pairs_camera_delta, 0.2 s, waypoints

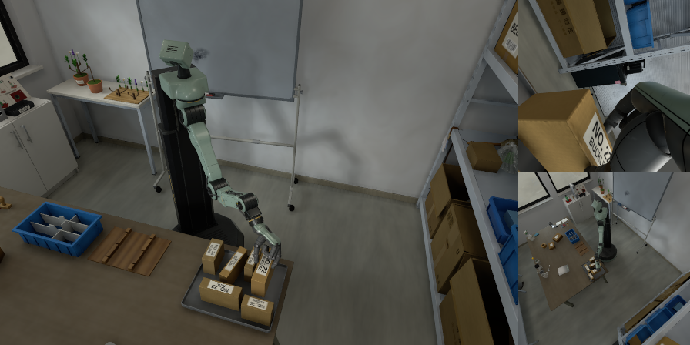R 28 376 1360, -21 98 3, 95 21 -25, 34, tips 20 19 149, 20 91 150, 8 52 78, -14 50 70. Base. Camera 1334, 2 -79 -62

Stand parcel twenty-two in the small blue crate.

position x=-63 y=-39 z=-11 rotation rx=+0.3 ry=+3.8 rz=+3.2 grip=-15 thumb thumb_x=+0 thumb_y=+15 thumb_z=-2 index index_x=+2 index_y=-16 index_z=-2 middle middle_x=+0 middle_y=+0 middle_z=-2 ring ring_x=+0 ring_y=+2 ring_z=-2 | base forward=+1 left=+0 turn_left=+0.0
